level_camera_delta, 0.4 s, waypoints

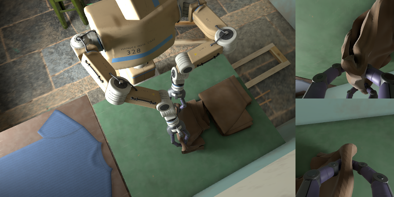R 196 1057 120, 41 69 -59, -89 17 -42, 4, tips 0 -8 145, 0 13 144. L 153 1056 300, -4 84 -54, 99 -4 -14, 6, tips 0 27 145, 0 5 142. Base. Camera 1159, 1 94 33, 100 -1 0

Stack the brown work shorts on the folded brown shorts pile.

R499495497499501499497t500523487i500469483 L502495498500502500494t500476491i500525482 B500500500
